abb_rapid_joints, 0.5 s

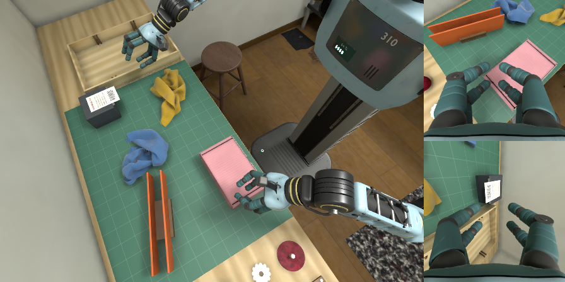R joints 28 78 -33 98 56 -33 27, 615 -453 190, 85 0 -53, 53 0 85, 44, tips 18 -30 131, 19 30 131, -19 31 131, -19 -30 131. L joints 29 43 -29 118 53 -71 94, 530 129 161, 53 -45 -72, -65 -76 0, 14, tips 18 15 131, 19 -15 131, -19 -15 131, -19 15 131. Torso joints 711. Base. Camera 640 191 731, -17 -38 -91, -87 49 -4
T_ROB_R: MoveAbsJ [28.4,78.0,-32.7,98.0,56.2,-32.5,27.2], vmax, fine, tool0;
T_ROB_R: g_MoveTo 44.4;
T_ROB_R: Set_thumb [18.3,-30.3,131.4];
T_ROB_R: Set_index [18.6,30.4,130.9];
T_ROB_R: Set_middle [-18.6,30.6,131.1];
T_ROB_R: Set_ring [-18.6,-30.4,131.2];
T_ROB_L: MoveAbsJ [29.1,42.5,-29.2,118.4,53.1,-71.1,94.0], vmax, fine, tool0;
T_ROB_L: g_MoveTo 14.0;
T_ROB_L: Set_thumb [18.0,15.4,131.0];
T_ROB_L: Set_index [18.6,-14.9,130.9];
T_ROB_L: Set_middle [-18.6,-15.0,131.0];
T_ROB_L: Set_ring [-18.6,15.3,131.4];
Set_torso [710.6];
Set_base [0.0,0.0,0.0];

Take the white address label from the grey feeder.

T_ROB_R: MoveAbsJ [36.7,59.0,-37.4,77.4,54.1,-30.5,13.3], vmax, fine, tool0;
T_ROB_R: g_MoveTo 44.0;
T_ROB_R: Set_thumb [18.3,-30.1,131.3];
T_ROB_R: Set_index [18.6,30.0,130.8];
T_ROB_R: Set_middle [-18.6,30.2,131.1];
T_ROB_R: Set_ring [-18.6,-30.1,131.2];
T_ROB_L: MoveAbsJ [29.0,42.6,-29.1,118.6,53.1,-71.1,94.0], vmax, fine, tool0;
T_ROB_L: g_MoveTo 14.3;
T_ROB_L: Set_thumb [18.0,15.6,130.6];
T_ROB_L: Set_middle [-18.6,-15.4,131.2];
T_ROB_L: Set_ring [-18.6,15.2,131.5];
